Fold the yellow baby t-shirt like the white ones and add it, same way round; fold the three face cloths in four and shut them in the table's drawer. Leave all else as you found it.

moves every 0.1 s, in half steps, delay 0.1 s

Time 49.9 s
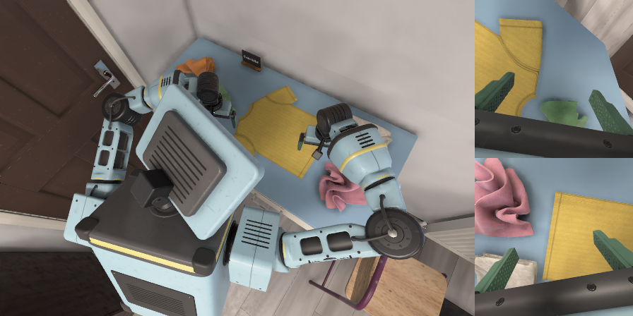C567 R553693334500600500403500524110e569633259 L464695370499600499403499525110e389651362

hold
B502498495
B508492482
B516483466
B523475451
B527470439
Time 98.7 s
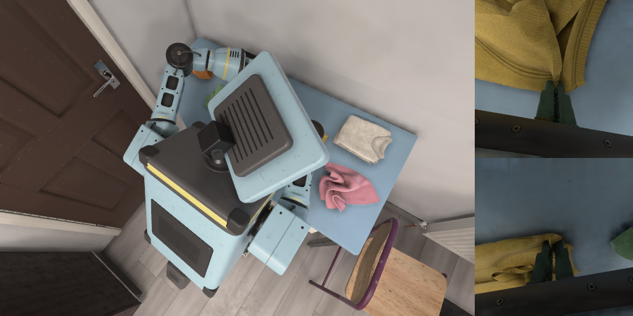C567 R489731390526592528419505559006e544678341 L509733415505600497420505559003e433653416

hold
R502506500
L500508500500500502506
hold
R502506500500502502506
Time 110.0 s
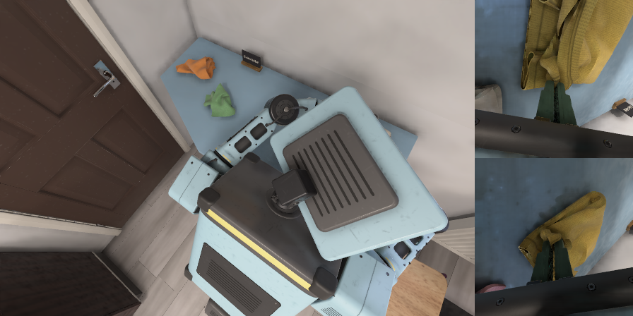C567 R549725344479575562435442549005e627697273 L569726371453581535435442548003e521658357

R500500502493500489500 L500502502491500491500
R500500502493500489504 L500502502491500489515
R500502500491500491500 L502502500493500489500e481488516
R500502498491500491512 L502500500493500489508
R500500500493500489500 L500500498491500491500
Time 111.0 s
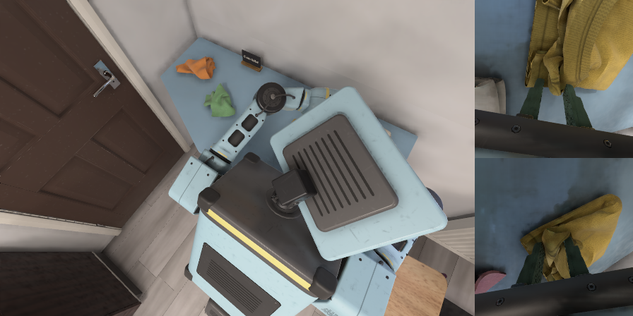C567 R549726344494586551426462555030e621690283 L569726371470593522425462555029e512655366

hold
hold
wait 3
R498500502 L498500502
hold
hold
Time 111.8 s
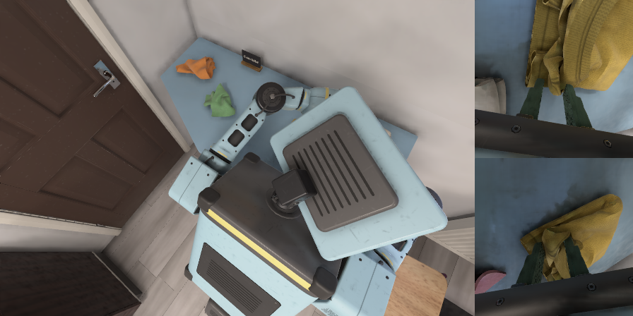C567 R549726344494586551426462555030e621690284 L569726371470593522425462555029e511655366

hold
R504502498493500493500 L502502498493500493500
R506502497488500483500 L504502498489500485500
R504502498486500481497e479470530 L504502498486500481500
R504502498486500481500 L504502496486500481500
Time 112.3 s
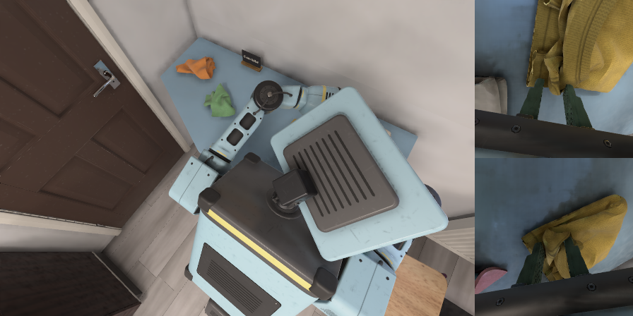C567 R549726344499588547424469557030e619688286 L569727371475595518423469556029e509655368

R506502497486500481500 L505502493486500481500e468498523
R506502495484500481500 L506502495486500481500
R506502495486500481500 L504502496486502481500
R506500495486500481500 L503502494486502481497
R506500495489500485500e483474518 L505500493486500483500
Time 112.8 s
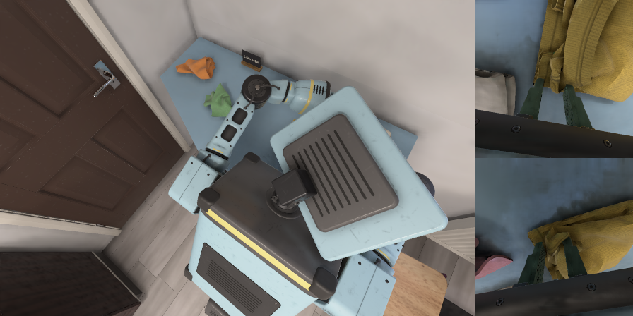C567 R550726343515592536420490559027e613682293 L570727369492599506420490559029e500656375

R508500495491500487497 L507498493489498487500
R511500493493500487508e491470509 L509500491491500489500
R513502491493500489497e493466507 L511500487493500489497
R515500489493500489500e494468505 L511500487491500489500
R515500489493500489500e492472505 L513500487491500489500
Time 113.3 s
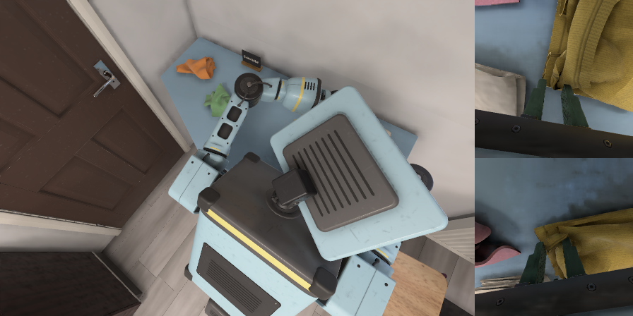C567 R553727342527592528420506559021e609674297 L572727367505600497420506559023e495658379

R515500489493500489500e490470505 L515498487491500489500
R515500489493500489500e490474505 L515500485493500491500
R515498489495500492500e500476498 L515498487495500492500
R517498488497500494500e505476493 L515498487497500494500
R517498486e509484491 L515496487498500496500
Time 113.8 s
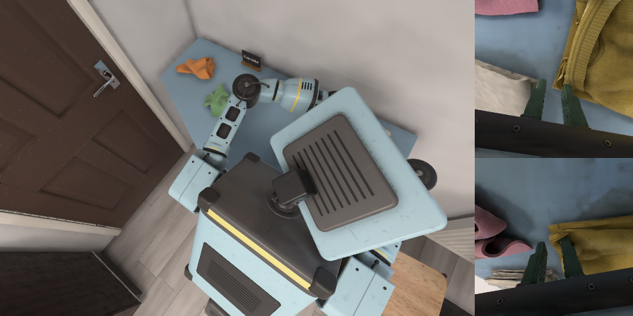C567 R557726339536591522421517558022e608667297 L576727363514599490421517558023e493660380

R515496487498500498500 L515494487498500498500
R513492489498500496500 L513490489498500498500
R509492493500500496505 L509490491498500498503
R504490496502500502500 L502488498502500502500
R500486498505500506509 L500484502505500506507
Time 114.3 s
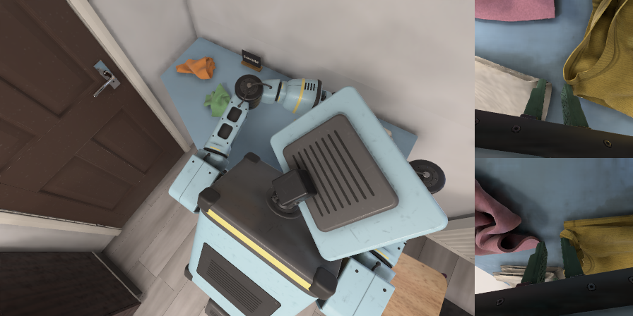C567 R561725336539590521421520558022e610664296 L580725360516598488421520558023e495660379

R498480500507500507500 L500480502507500507500
R496476500507500509505 L498478500507500509505
R496472500507500509500 L496474502507500509500e511476487
R496468500507500507504 L498470502505500508504e513470485
R496466500507500507500 L498466502505500508500e513472485
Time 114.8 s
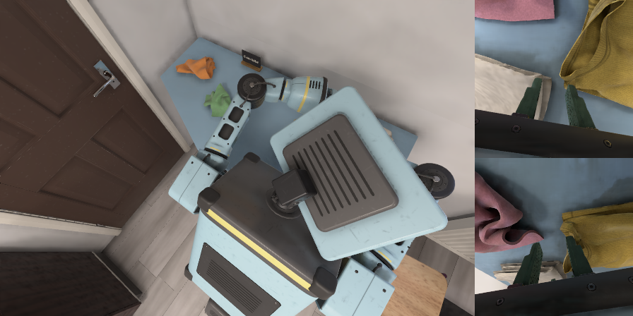C567 R560719335533591526420511559036e614662292 L579719361510599493420512559035e498656376

R496466500505500508500 L498466504507500507500e513480487
R498478500503500506500 L500478502505500506500
hold
hold
hold
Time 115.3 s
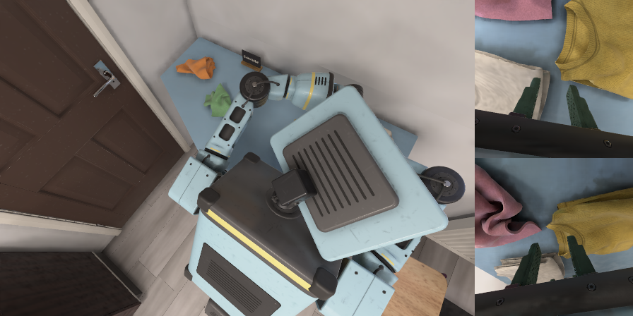C567 R559713335528591530420505559040e616660290 L579713361504600497420505559039e501651373

R487510511504500500504 L483510512502500502504
R474518522506500501507 L468520521502500504507
R468522527506500501500 L462524525502500504500
R474522524506500499503 L466522521502500504503
R482520520506500499500 L473522514502500504500
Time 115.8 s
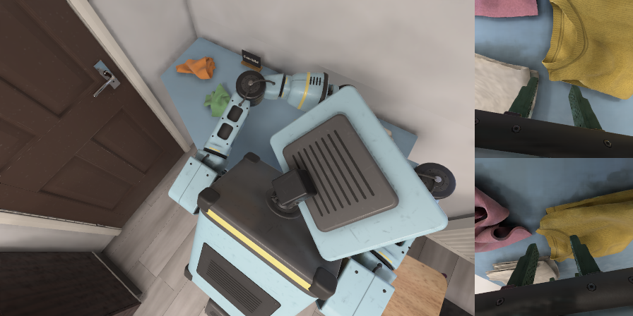C567 R555716339527591533420503559047e612662294 L574716365502600498419503559046e497652376

R485520515506500501500 L481522512502500504500
R489522509504500502500e493506507 L489522507e496502502
R492522505 L492522505
R496520504 L494522503
R496520504 L494522503
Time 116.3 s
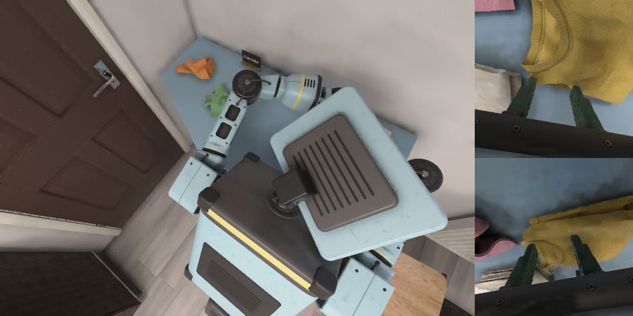C567 R551722343527589536420500559050e609664297 L569722367500600500419500559049e494654378

R498520504 L496522502
R498520502 L498522502
R498520500 L500522502
R498520500 L500520500
L500512500
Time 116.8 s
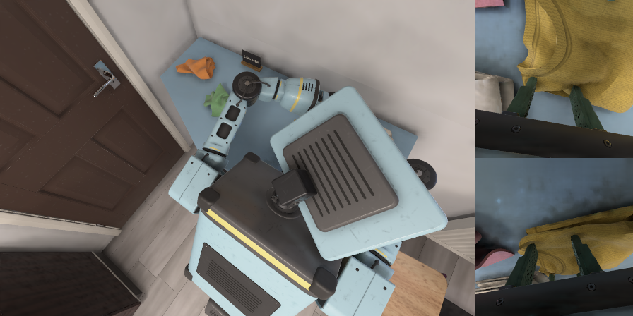C567 R551727343527589536420500560050e608668298 L568728368500600500419500559049e493657379

R500504500
hold
L498502500
hold
hold
hold
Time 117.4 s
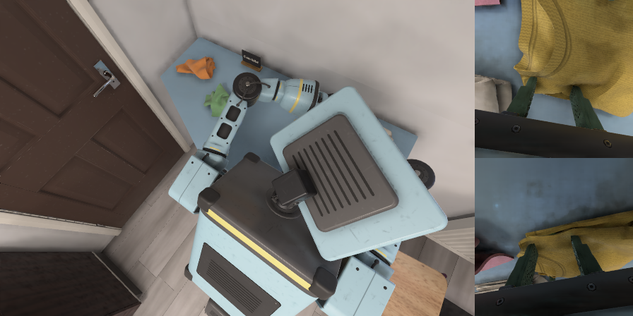C567 R550729343527589536420500559050e608669298 L568730368500600500419500559049e493658379

hold
R502502502 L500504500
R502504502 L500506500
R502506502 L500506500
R500506502 L502506500
hold
R500504502 L500506500
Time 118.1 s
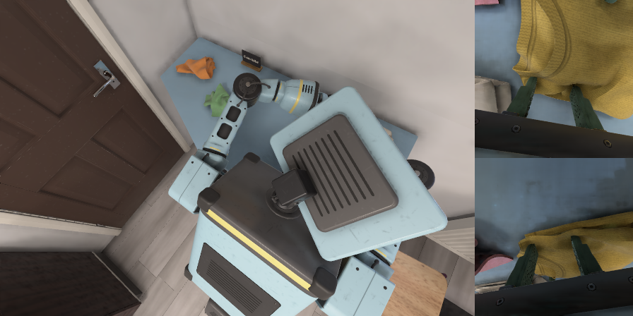C567 R551729344527589536420500560049e608669298 L568731368500600500419500559049e494658379

R502506502
L500506502
L500506502
hold
R502506502 L500506500
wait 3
R500506502500500500495 L500506502500500500495
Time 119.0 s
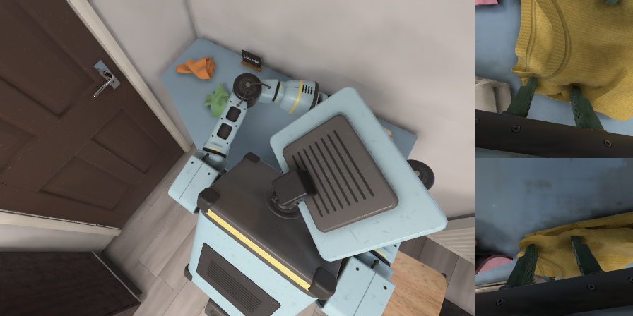C567 R551730344527589536420500559049e608670298 L568731368500600500419500559049e494659379

hold
L500508502
R502506500
R502508502500500500495 L500508500500500500495
hold
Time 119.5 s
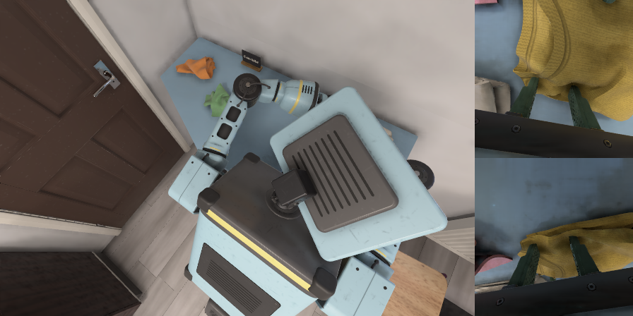C567 R551730344527589537420500559040e608670298 L568731368500600500419500559040e494659379

R500506500498500500495 L500508500500500500495
hold
R502508502500500500495 L500508500500500500494
hold
R500508500498500502494 L500508502498500500495
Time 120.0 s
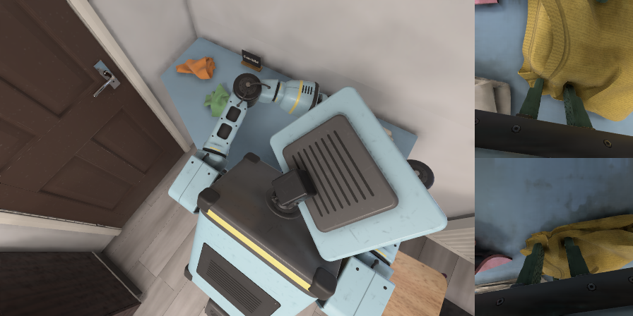C567 R551730344528589537420500560031e608670298 L568731368501600501419500559030e494659379

hold
R500508502500500500495 L500508500500500502494
R500508500500500500500
R502508500498500500494 L500508500500500500494
hold
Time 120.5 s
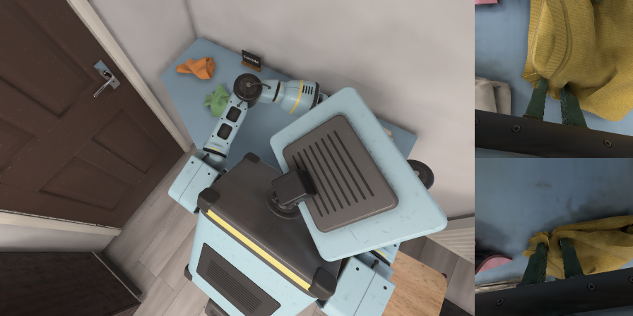C567 R551730344527589537420500560016e608670298 L568731368500600500419500559015e494659379

R500508502500500500494 L500508502500500500494
hold
R502508500498500502497 L500508502500500500497
hold
R502508500498500500497
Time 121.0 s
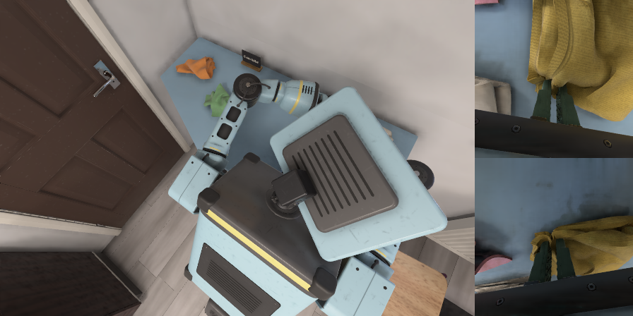C567 R551730344527589537420500560009e608670298 L568731368501600500419500559009e494659379

hold
L498510502500500502497
hold
R502510500500500500497 L500508502
hold
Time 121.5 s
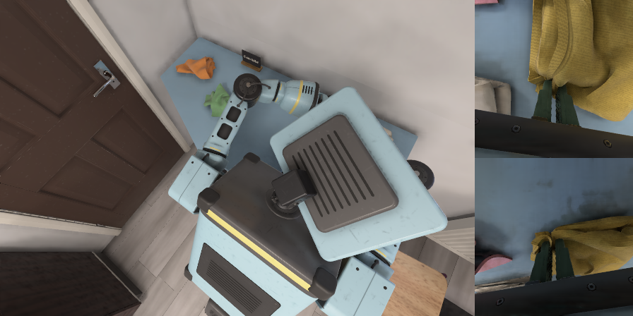C567 R551730344527589537420500560006e608670298 L568731368500600500419500559007e494659379

hold
hold
R500508500
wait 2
R502498500500500502500 L500498500
R504486500 L500486500
R504478500502500504500 L502478502500500500497
R504474500 L504474502
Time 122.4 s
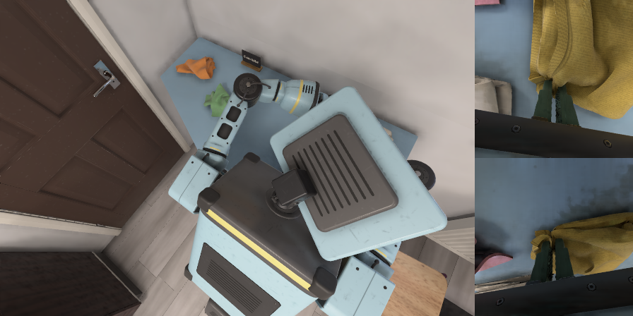C567 R551729344527589537420499559006e609669297 L568730368500600500419500559007e494658379

R504474500502500504500 L504472500
R504474500504500502500 L504472498
R502474500504500502500 L502472500
R502474500504500502500 L502474500
R504474500502500504500 L504474500
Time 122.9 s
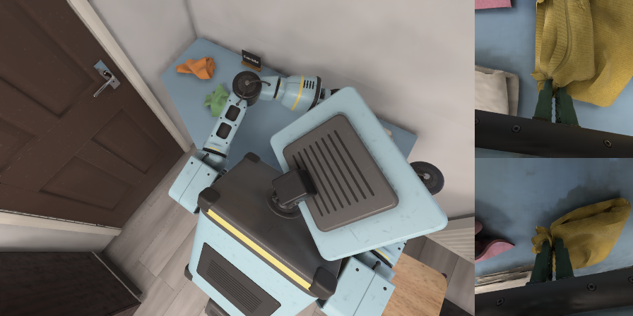C567 R552722344524588540420495559006e611667295 L569723368500600500419500559006e494655378

R504474498502500504500 L504474500498502500500
R502476498502500502500e505482492 L504472500e501482494
R502476500504500502500 L502474500
R502484500
L500496500
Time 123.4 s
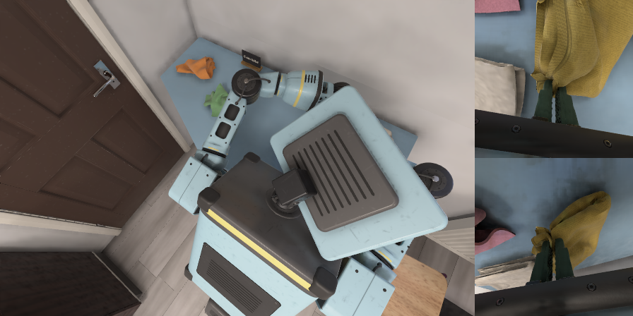C567 R553715344522588543420492559006e613663293 L570715368500600499420500560006e494651377

L500500502
hold
hold
hold
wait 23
R506488499502500504500 L508488499
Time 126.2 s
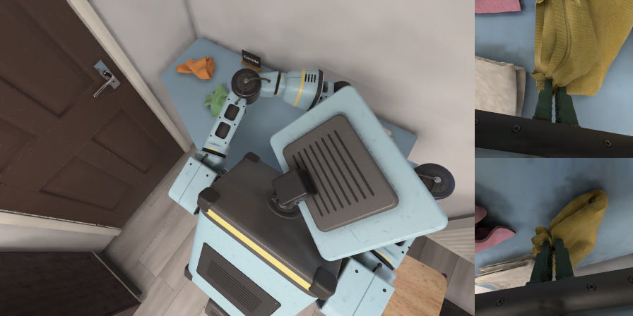C567 R553714344522587543420491559006e613663293 L570715368500600499420500560006e494651377

R512476501505502506500 L514476499
R516470501507502505500 L518470498
R516470501507500505500 L516470499
R516470499507500505500 L516470501
R516470501509500507500 L516470501
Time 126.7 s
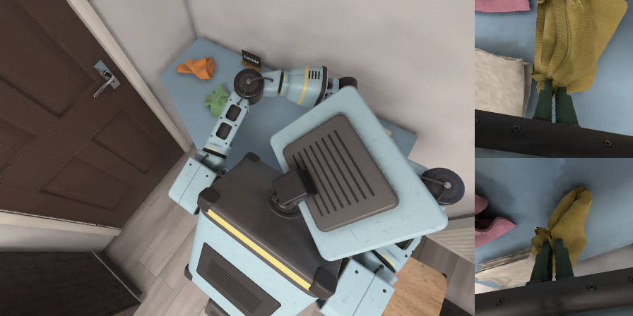C567 R556708344519587546420486559006e617661289 L573709368500600499420500560006e497650375

R516472501507500507500 L516472499
R516472499507500505500 L516472501
R514472499507502505500 L516470501
R514470501507502507500e516490476 L516470501
R516470501507500507500e518488474 L516470501e515484483
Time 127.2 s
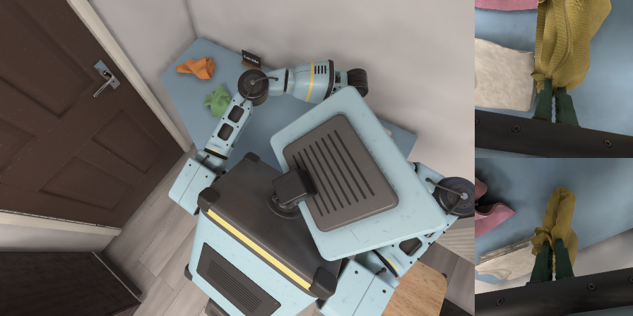C567 R560701344514584552422478558006e622660283 L577701368500600499420500560006e500647372

R516470501507500505500 L516472499
R516470501507500505500 L518470498
R516474499507500505500 L516474501
R516470499507500507500 L516470501
R514472499507502505500 L516474499
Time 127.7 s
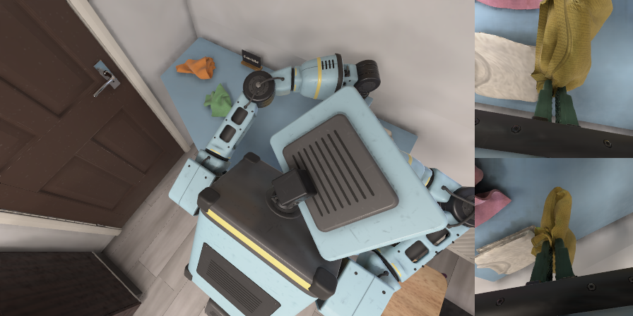C567 R565693344510582557423470557006e627658276 L582694368500600499420500560006e505644367

R508482501504502504500 L510484499
R502494502502500502500
R500500502500500500504
R500502500500500500500
hold
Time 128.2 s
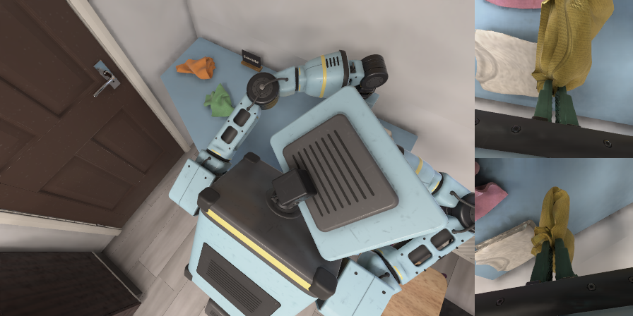C567 R567689344508580559425466556006e628658273 L584690368500600499420500560006e508643365

hold
hold
hold
R498500502 L496500502
R492500505500498500500 L491500507500498500500 B500499497
R485500511 L483498514500496500500 B500496494
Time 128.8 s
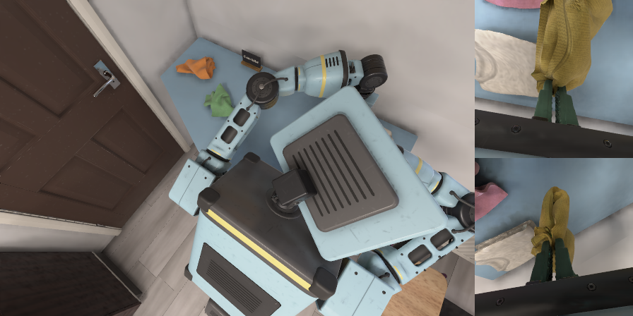C567 R567689344508580559425466556006e628658273 L583690368500600499420500560006e507643365

R479500516500496500500 L478498518500496500500 B500494491
R474498520500494500500 L470500523502496500500 B500492488
R466500525502494500500 L462500529500494500500e460492524 B500491485
R460500530502494502500e475492532 L455500534500492500500 B499489483
R457500532500492502500 L449500537500492500500 B499488482
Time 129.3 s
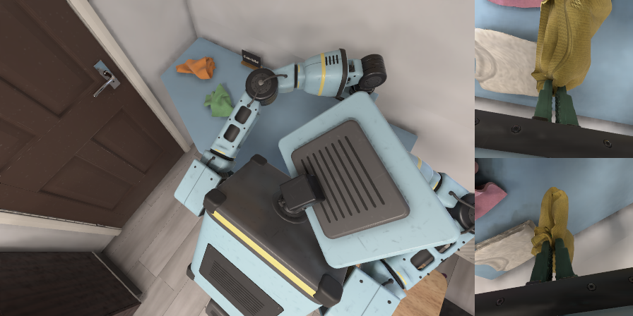C567 R566689344508580559424466556006e628658273 L583690369500600500420500559006e507642368

R453498534500492500500 L445498539500492500500 B500487480
R449500537500492500500 L442500543500492500500 B500486478
R447500539500492500500 L442500545500490500500 B500485477
R447500539502490500500 L440500543500490502500 B499485477
R447500537502490500500e461494540 L440498543500492502500e440500525 B499486477
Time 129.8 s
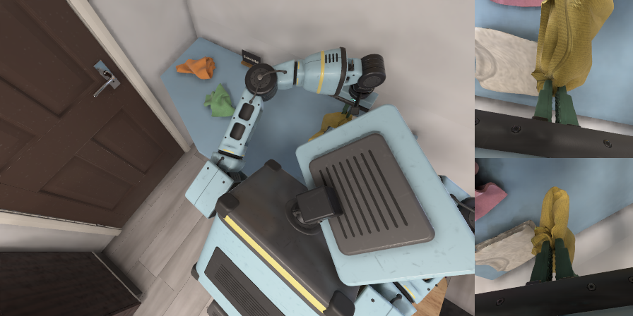C567 R566689344508580559425466556006e626656270 L584690368500600500419500559006e507642372

R449500537500492500500 L442498543500492500500e440494521 B499486478
R451498536500492500500 L444500543500492500500 B500487479
R455498534500492502500 L447500539500492500500 B500487480
R459500532500492502500 L453500536500492500500 B500488482
R464500527502494500500 L459500532500492500500 B500490484
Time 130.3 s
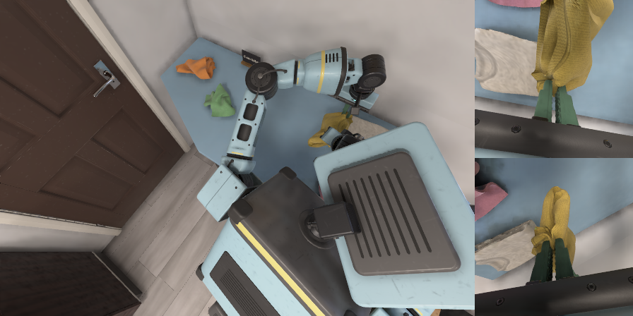C567 R567689344507581559425466556006e623656265 L584690368500600500420500560006e507642373

R470498523502494500500 L464500525 B499492487
R474500518 L472500523500496500500 B499493489
R481500512500498500500 L479500516 B500495492
R491500507500498500500 L489500509500498502500 B500497495
hold
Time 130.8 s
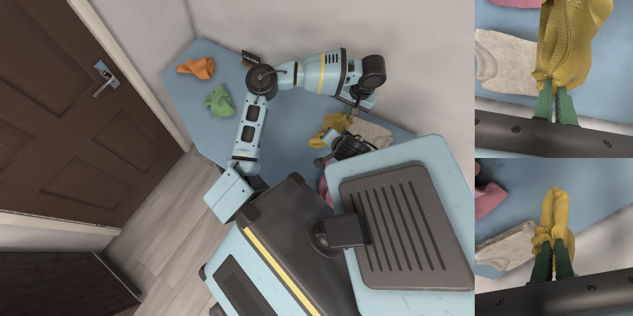C567 R567689344508580559425466556006e621656262 L584690368500600500420500560006e507643373

hold
hold
R500500500
hold
hold
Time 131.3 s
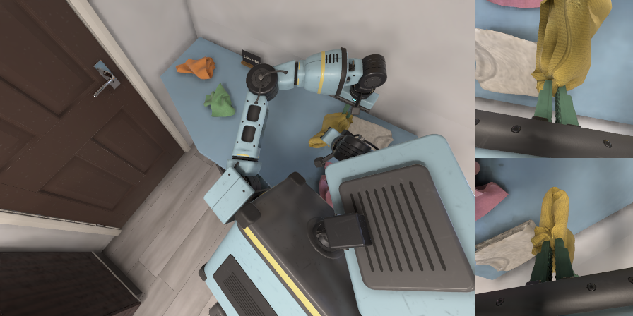C567 R567689344508580559425466556006e621656262 L584690368500600500420500560006e508644373

hold
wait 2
R511500507 L511500507
R522500516 L522500516502500500500
R528500520500500502500 L528500520
R528500520 L528500520502500500500
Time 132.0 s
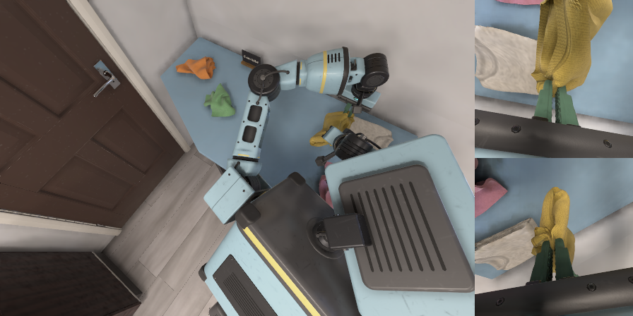C567 R569689345508580559424466556006e621657262 L586690370500600500420500560006e510644372

R526500520502500502500 L526500520502500500500
R526498520 L526500518502500500500
R526498520 L526498520502500500500
R526498518 L526498520504500500500
R526500518502500502500 L526500520
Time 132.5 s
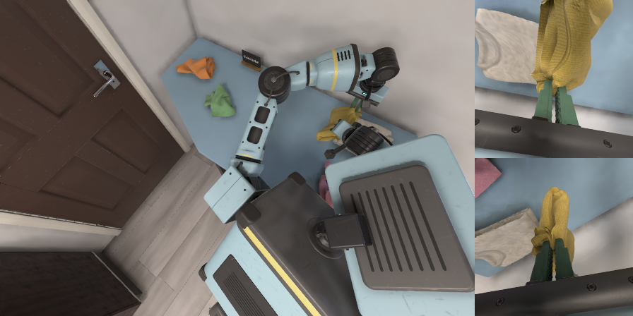C567 R576689351507580560425465556006e622659261 L593690375499600501420499560006e517645370

R526500518 L526500518
R526500520e500500500 L526500518502500500500
R526498520e500498500 L526500520
R526498520500500502500 L526500520502500500500
R526500520 L528500520
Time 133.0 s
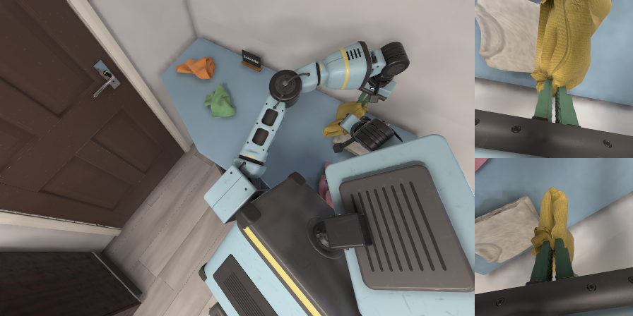C567 R583689356506580560425464555006e623660261 L600690380499600503420497560006e525646367

R526502518 L526502518504500500500
R524498518 L524498518
R515498511 L515498511
L506500503
hold
